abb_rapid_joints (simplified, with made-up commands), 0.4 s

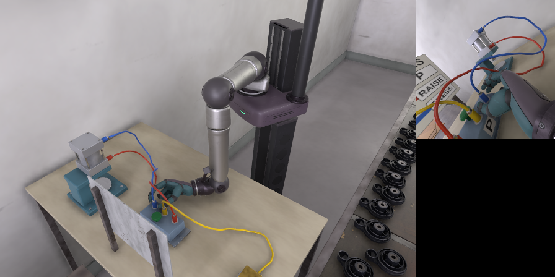R joints -37 82 5 90 51 -88 69, 593 248 64, 91 40 -14, 42 -90 16, 31, tips 16 24 124, 24 70 125, 7 70 125, -10 41 63, -22 39 56. Torso joints 766. Base. Camera 736 955 861, -35 -72 -60, -90 45 -1
MoveAbsJ [-37.4,82.3,4.9,89.7,50.8,-87.5,68.7], v10, fine, tool0;
g_MoveTo 30.7;
Set_thumb [15.7,24.2,124.1];
Set_index [23.9,69.8,125.3];
Set_middle [6.5,69.9,125.4];
Set_ring [-9.7,40.7,63.4];
Set_little [-21.9,39.3,55.8];
Set_torso [766.1];
Set_base [0.0,0.0,0.0];

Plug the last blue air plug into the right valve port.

MoveAbsJ [-37.6,76.2,6.4,101.1,52.2,-89.5,70.0], v150, fine, tool0;
g_MoveTo 30.1;
Set_thumb [15.8,24.3,124.1];
Set_index [24.1,69.9,125.2];
Set_middle [6.5,69.8,125.5];
Set_ring [-9.7,40.7,65.9];
Set_little [-21.7,39.4,59.1];
Set_base [-0.1,0.0,0.0];
